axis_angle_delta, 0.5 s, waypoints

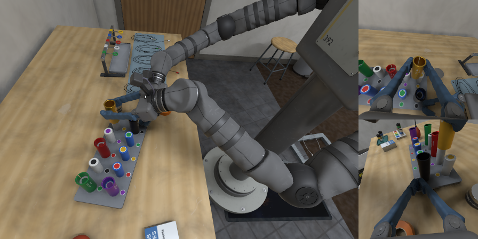R 670 37 31, 26 83 -49, 95 -30 0, 0. L 766 70 147, 88 -19 -44, -21 -98 0, 28. Camera 629 418 563, -14 -59 -79, -99 8 11

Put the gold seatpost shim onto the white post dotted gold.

right position: 0.0 -0.1 -0.4; rotation: -0.92 0.19 -0.33 0.3; gripper: 0.0
left position: 0.7 -2.2 -2.6; rotation: -0.96 -0.23 -0.14 0.1; gripper: 1.9
